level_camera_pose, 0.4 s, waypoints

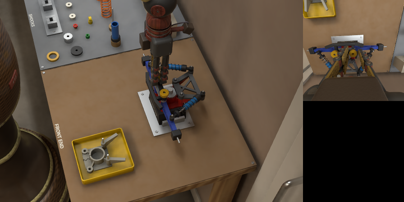R 39 1044 836, 0 100 -1, -29 1 96, 32. Camera 1191, 2 82 58, 100 -2 0
R510761459500600499471501596032

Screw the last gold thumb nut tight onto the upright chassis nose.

R510761459500600500416500554031
